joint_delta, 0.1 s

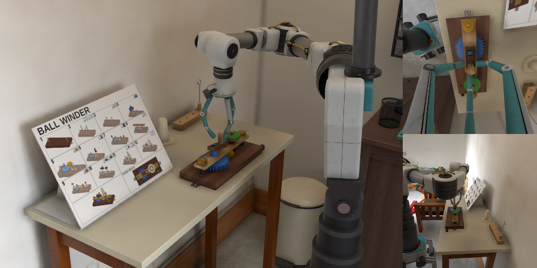R joints 87 63 -76 123 -91 99 -68, 397 -222 120, 1 -2 -100, 61 -79 2, 33, tips 0 -22 199, 20 12 200, -20 12 200. Torso joints 300. Base. Camera 63 1324 869, 23 -88 -43, -97 -25 1

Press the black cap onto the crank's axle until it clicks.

R509502506500511509499501t500499500i500500500m500500500 B500500500
